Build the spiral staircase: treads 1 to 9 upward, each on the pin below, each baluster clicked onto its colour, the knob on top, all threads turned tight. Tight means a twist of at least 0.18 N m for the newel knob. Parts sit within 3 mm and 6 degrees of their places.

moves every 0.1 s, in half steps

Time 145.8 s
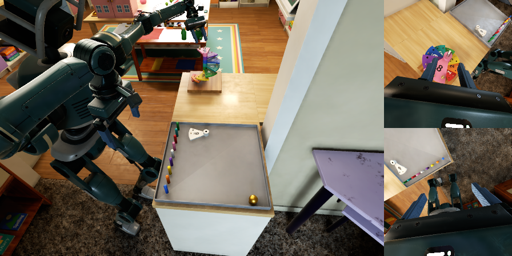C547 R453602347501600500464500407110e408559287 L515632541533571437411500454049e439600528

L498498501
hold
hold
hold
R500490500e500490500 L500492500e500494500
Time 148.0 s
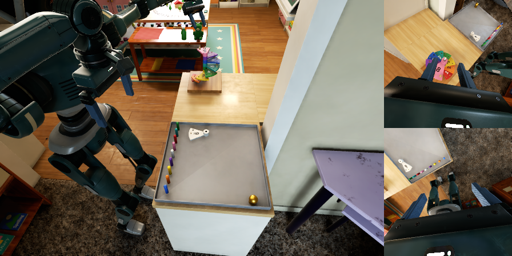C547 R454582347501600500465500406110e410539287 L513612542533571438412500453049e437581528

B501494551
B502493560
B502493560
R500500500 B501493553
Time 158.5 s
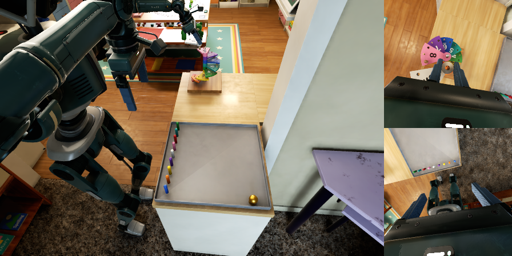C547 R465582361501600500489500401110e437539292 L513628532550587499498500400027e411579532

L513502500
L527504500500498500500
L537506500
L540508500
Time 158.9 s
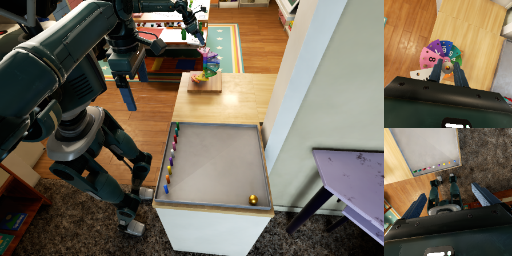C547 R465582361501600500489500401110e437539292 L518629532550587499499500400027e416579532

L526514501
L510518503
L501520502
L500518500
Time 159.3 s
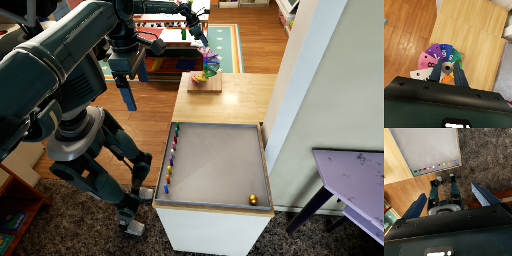C547 R465582361501600500489500401110e437539292 L522632532550587499499500400027e419580531

L500516500
L500512500
hold
hold
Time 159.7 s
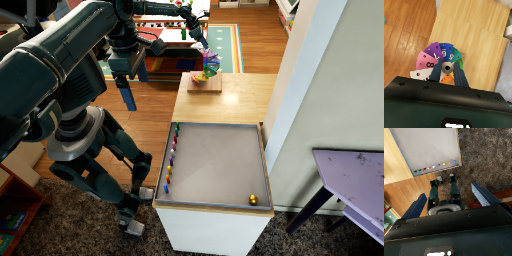C547 R465582361501600500489500401110e437539292 L522635532550587499499500400027e419580531

hold
L500504500
L500508500
L500512500
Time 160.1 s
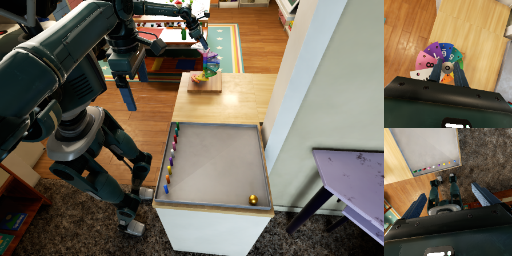C547 R465582361501600500489500401110e437539292 L522636532550587499499500400027e419580531

L500516500
L500516500
L500512500
hold
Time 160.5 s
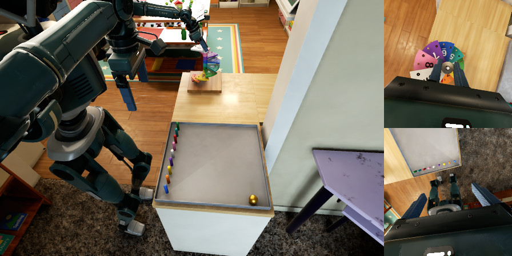C547 R465582361501600500489500401110e437539292 L522639532550587499499500400027e420580531

hold
hold
L500500500500498500513
hold
L500500500500500500500
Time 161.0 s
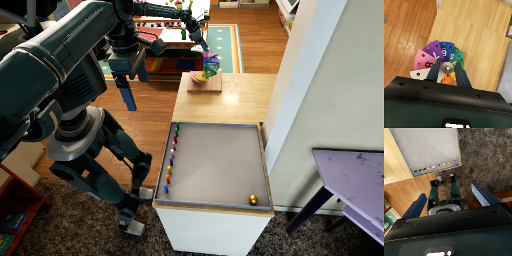C547 R465582361501600500489500401110e437539292 L522639532550587500500500400039e420580531

hold
hold
hold
L496486501
L487472500500500500505
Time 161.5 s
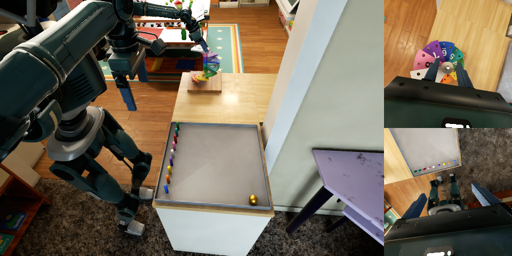C547 R465582361501600500489500401110e437539292 L522638532550587500500500400040e419580531

L468462501
L452458499500500500504
L446462490500504500500
L449474475500510500500
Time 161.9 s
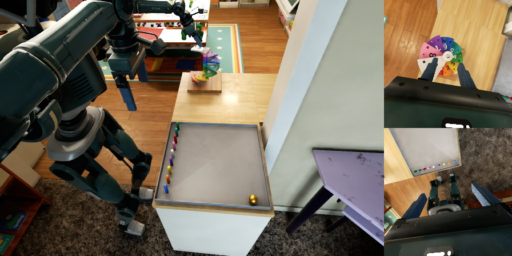C547 R465582361501600500489500401110e437539292 L513630531550586499499500400049e410579532

L459498448500518500500
L467520422500526500500
L471534407497532500500
L472540401497534500497
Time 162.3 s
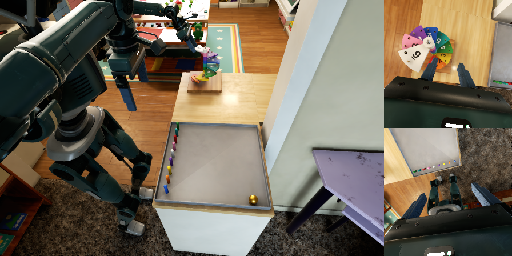C547 R465582361501600500489500401110e437539292 L505632517550586491481500402049e403579532

L471542397499534498500e501504502
L473542396499536498500e508504501
L473542396499536498500e517504502
L472542399499534498500e523502501
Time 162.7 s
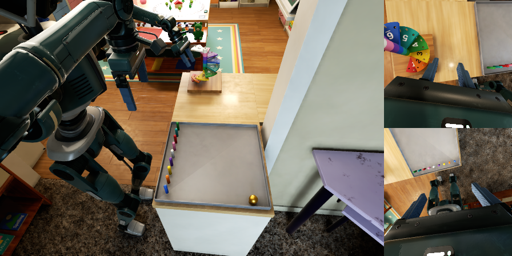C547 R465582361501600500489500401110e437539292 L499641494547586478457500410046e404579532

L472544399497534500500e532504499
L472542399497536500497e539506499
L472542399499536498500
L471542400500536500500
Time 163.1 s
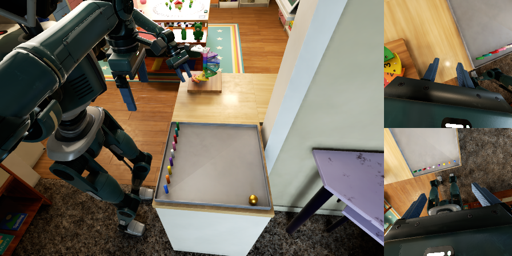C547 R465582361501600500489500401110e437539292 L493651472540585466435500424043e413580532

L471542400500534500500
L472542399497534500500
L472542399497534500500
L472540401499536498497e581520472
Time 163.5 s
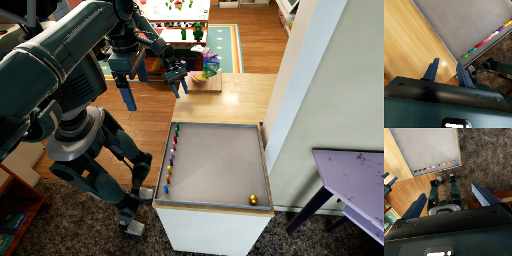C547 R465582361501600500489500401110e437539292 L487660451530585456418500443043e427585529

L471542400499536498500e584524465
L475540402499534498496e582530459
L471540404498532501500
L472538409498532501500
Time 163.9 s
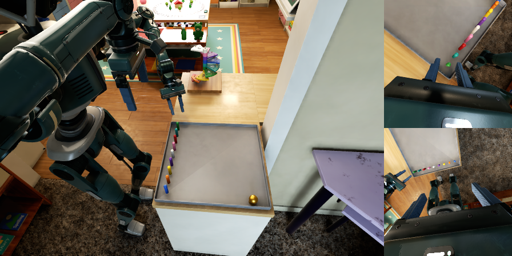C547 R465582361501600500489500401110e437539292 L481669429518584449406500466038e445591520

L478532424497528500500
L483526440499522498500
L487516460500514500500
L494510475500508500500
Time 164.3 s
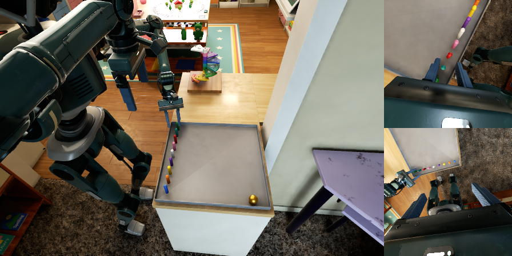C547 R465582361501600500489500401110e437539292 L477675416509584447402500483038e455597511

L497504490
hold
hold
L500500500
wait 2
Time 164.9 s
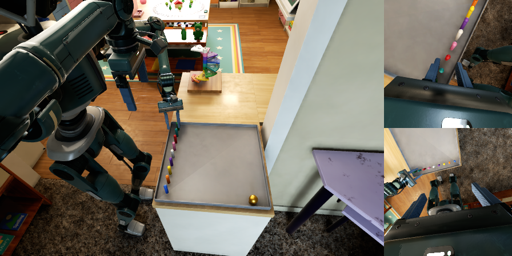C547 R465582361501600500489500401110e437539292 L477675414509584446401500484038e456598510

L501514494500500500495e510502490
L502530486500500500490
L503540478
L502542476500500500497
